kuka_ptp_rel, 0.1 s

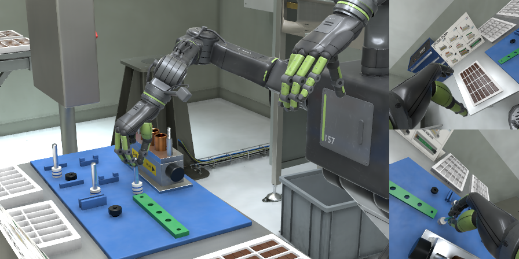R joints 120 60 -112 114 74 -66 57, 501 -258 95, 0 -1 -100, 100 0 0, 3, tips 16 36 124, 23 52 124, 6 55 126, -10 40 60, -21 40 55. L joints -3 137 47 108 122 -77 47, 372 209 343, 0 0 -100, -100 0 0, 96, tips 15 12 123, 21 -106 124, 4 -106 125, -13 -107 122, -28 -104 102. Torso joints 359. Base. Camera 1031 991 625, -46 -83 -32, -87 49 -1

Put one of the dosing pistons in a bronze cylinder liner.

R: PTP_REL {A1 1.24, A2 0.41, A3 0.97, A4 -0.25, A5 1.70, A6 -1.46, A7 -1.33}
R: GRIP(0.0)
R: SET_ring({ring_x 0.0, ring_y 0.9, ring_z -1.6})
R: SET_little({little_x -0.4, little_y 1.2, little_z -1.1})
